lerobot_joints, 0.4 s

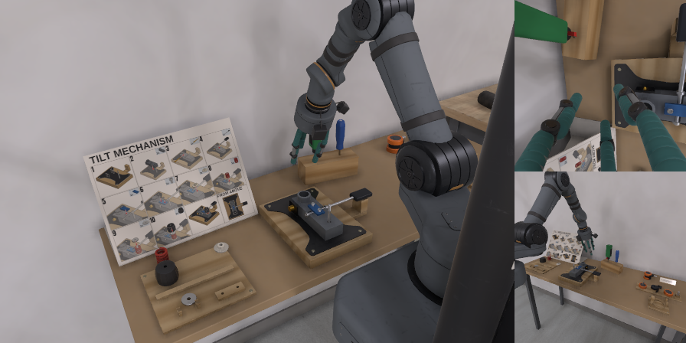R joints 28 -26 31 112 -15 16 -126, 663 -110 181, 40 -7 -91, -72 -64 -27, 57. Torso joints 827. Base. Camera -222 477 772, 77 -38 -52, -47 -88 -5
{"j1.pos": 28.5, "j2.pos": -25.8, "j3.pos": 30.6, "j4.pos": 111.7, "j5.pos": -15.1, "j6.pos": 16.2, "j7.pos": -125.9, "grip.pos": 45, "t1.pos": 826.9, "forward.pos": 0.0, "left.pos": 0.0, "turn_left.pos": 0.0}

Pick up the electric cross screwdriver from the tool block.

{"j1.pos": 39.2, "j2.pos": -30.5, "j3.pos": 28.3, "j4.pos": 103.8, "j5.pos": -10.8, "j6.pos": 15.9, "j7.pos": -141.5, "grip.pos": 57, "t1.pos": 826.9, "forward.pos": 0.0, "left.pos": 0.0, "turn_left.pos": 0.0}
